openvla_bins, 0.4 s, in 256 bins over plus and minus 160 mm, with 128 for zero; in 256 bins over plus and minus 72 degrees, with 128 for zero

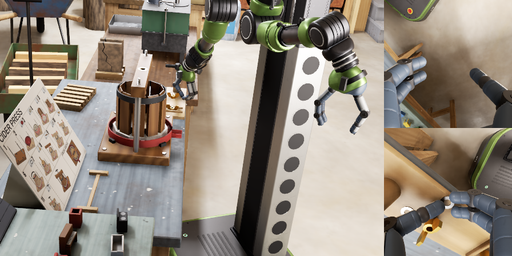R -35 -127 2255, -9 89 45, 70 37 -61, 6, tips 0 -13 129, 12 10 131, -12 11 131. L 368 -12 1321, -8 89 44, 84 30 -45, 63, tips 0 41 145, 12 -39 146, -12 -39 146. Base. Camera 905, 8 -89 -44

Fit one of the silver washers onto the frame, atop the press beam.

129 120 124 128 128 128 1 128 129 128 128 128 128 128 128 128 128 128 128 128 128 128 128 128 128 128 128 128 128 128 128 128 128 128 128
